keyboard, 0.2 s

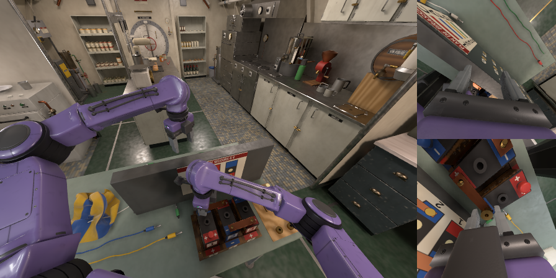R -18 546 234, 0 100 0, -17 0 -99, 36. L -99 370 398, 0 100 0, 65 0 76, 66. Base. Head 12 41. Camera 693, 0 65 76, 100 0 0

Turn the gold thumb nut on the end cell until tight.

R> q18
